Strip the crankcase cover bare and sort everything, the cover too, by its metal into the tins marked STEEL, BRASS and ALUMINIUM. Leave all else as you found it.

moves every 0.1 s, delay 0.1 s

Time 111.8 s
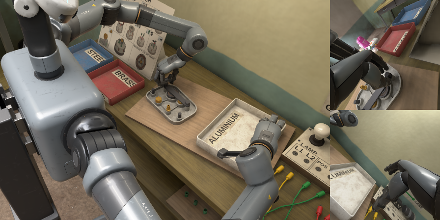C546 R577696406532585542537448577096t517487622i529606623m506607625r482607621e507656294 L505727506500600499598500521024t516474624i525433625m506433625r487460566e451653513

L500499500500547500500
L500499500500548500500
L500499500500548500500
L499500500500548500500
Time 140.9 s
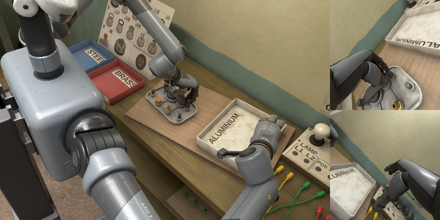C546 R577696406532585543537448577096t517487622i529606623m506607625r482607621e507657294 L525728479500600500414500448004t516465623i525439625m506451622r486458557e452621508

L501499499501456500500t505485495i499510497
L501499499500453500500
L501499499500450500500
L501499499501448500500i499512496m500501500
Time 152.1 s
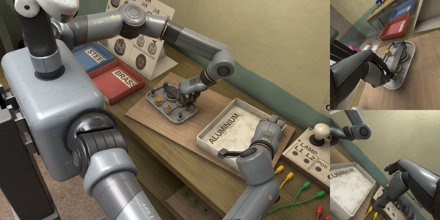C546 R578696406532585543537448577096t517487622i529606623m506607625r482607621e506657294 L526728477499600500598501521003t516466623i525441625m506453622r486457556e471655494

L501500501500449499500
L500499501500449499500
L499499501500448499500
L499500500500448499500
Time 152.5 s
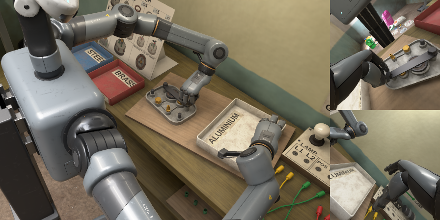C546 R578696406532585543537448577096t517487622i529606623m506607625r482607621e506657294 L526728478499600500562500578003t516466623i525441625m506453622r486457556e464657502

L499500500500448499500t505487495i499513495
L499500500501448499500
L499499500501448499500
L499499500500448499500
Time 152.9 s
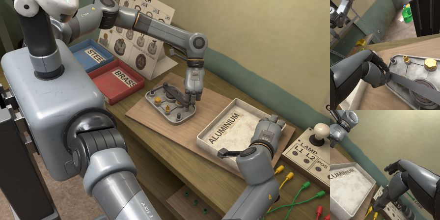C546 R577696406532585543537448577096t517487622i529606623m506607625r482607621e506657294 L527728479499600501478499597003t516467623i525441625m506453622r486457556e442656517

L498500499500450498500
Re500500500 L498500499501452498500e482462507
L498500499500459499500e497452501
L498500498500467499500t505486496i499511496
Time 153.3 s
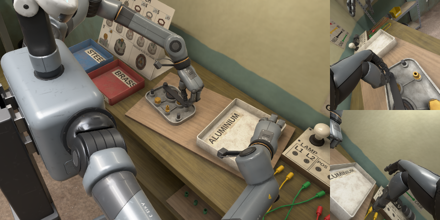C546 R577696406532585543537448577096t517487622i529606623m506607625r482607621e507657294 L526728480499600500417499556004t516467623i525441625m506453622r486457556e434642520

L498500498501478500500t502493499i499505499e517457489
L498500499501488500500t500501500i500499500e516469489
Lm500499500e509482493
L499501500500499500500t500501499i500498499m500498500
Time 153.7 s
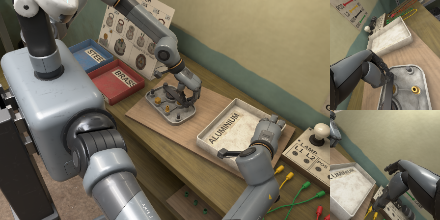C546 R577696406532585543537448577096t517487622i529606623m506607625r482607621e506657294 L526728479500600500405500531005t516468623i525441625m506453622r486457556e439629517

Lt501502500i500498500m500497500
L499500500t501503500i500497500m500496500
Lt501507500i501493500m500486502r500502504
Lt500505501i501495500m500485503r500503506
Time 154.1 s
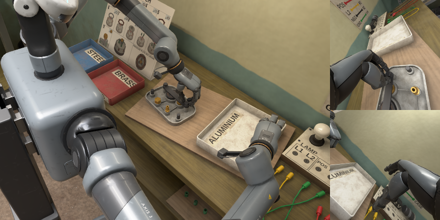C546 R577696406532585542537448577096t517487622i529606623m506607625r482607621e506657294 L526728479500600500405500530010t516471623i525438625m506450621r486457556e440628516

Lt500501500m500488502r500502507
Lt500499500m500494501r500500506
L500500500500501500500r500500504
L500500500500503499500
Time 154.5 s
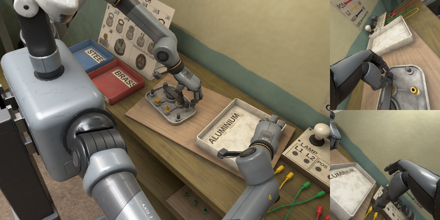C546 R577696406532585543537448577096t517487622i529606623m506607625r482607621e506657294 L526728479500600500405500530024t517474623i525433625m506434624r487460565e440628517

L501499499500511500500r500500501
L500496498500522500500
L500496499499532500500
L500498500499540499500
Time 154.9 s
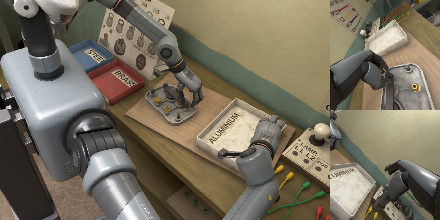C546 R577696405532585543537448577096t517487622i529606623m506607625r482607621e506657294 L526727479499600501415499552024t517474623i525433625m506434624r487460566e435641520

L499500499499546499500
L499500498500550500500
L500500499500552500500
L500500500500553500500
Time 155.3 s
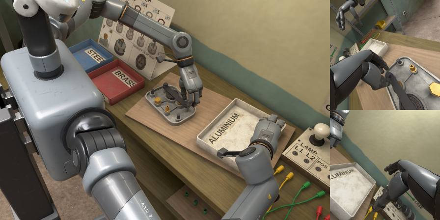C546 R577696406532585542537448577096t517487622i529606623m506607625r482607621e507657294 L526727479500600500468500595024t517474623i525433625m506433624r487460566e443653517

L500499501500553500500
L500500501501553500500
L500500501501553500500
L500500501502553501500
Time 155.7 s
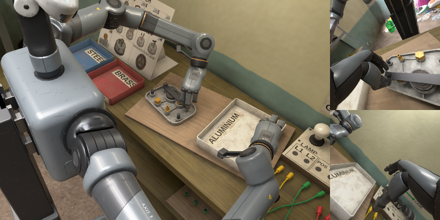C546 R577696406532585542537448577096t517487622i529606623m506607625r482607621e506657294 L525727478501600499546501589024t517474623i525433625m506433624r487460566e461655505

L501499501502553501500
L501499502502552500500
L500500502502553500500
L500500502502553500500
